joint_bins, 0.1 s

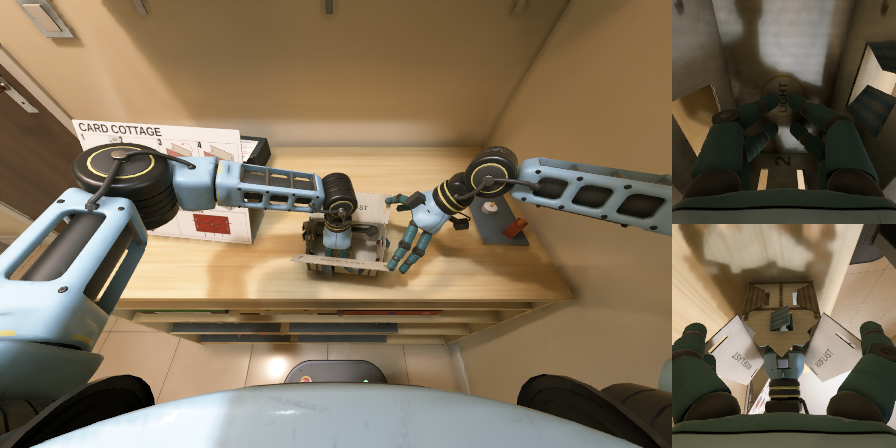R joints 106 65 -114 124 -72 53 57, 403 -131 130, 5 50 -86, -99 12 1, 112, tips 19 -83 121, 19 82 121, -19 91 115, -19 -86 119. L joints 89 14 -109 93 -92 71 -106, 419 -6 17, 0 -1 -100, -99 11 0, 9, tips 18 12 131, 19 -13 132, -19 -14 131, -19 15 131. Torso joints 662. Base. Head 0 54. Camera 121 0 553, 59 0 -81, 0 -100 0

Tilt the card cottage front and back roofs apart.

131 133 131 129 132 135 126 255 128 131 130 128 127 130 128 128 128 128 132 131 128 128 128 129 128 128 128 14 128 128 128 128 124 127 128 134 128 128 129 128 128 128 128 128 128 128
